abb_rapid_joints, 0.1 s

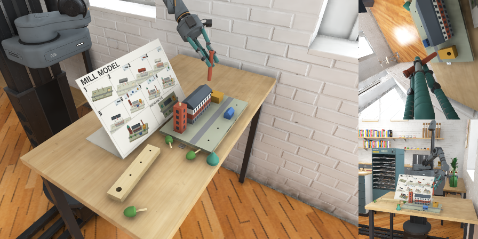R joints -60 20 49 97 103 -52 29, 669 317 205, 77 -27 -59, -64 -32 -70, 23. Torso joints 830. Base. Camera 1066 -548 650, -43 67 -61, 84 54 0
MoveAbsJ [-60.4,20.1,48.8,96.7,102.9,-51.5,28.6], vmax, fine, tool0;
g_MoveTo 23.3;
Set_torso [830.0];
Set_base [0.0,0.0,0.0];

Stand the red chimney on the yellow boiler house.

MoveAbsJ [-60.9,19.2,55.3,94.6,96.5,-51.0,35.2], vmax, fine, tool0;
g_MoveTo 15.2;
Set_base [0.1,0.0,0.0];
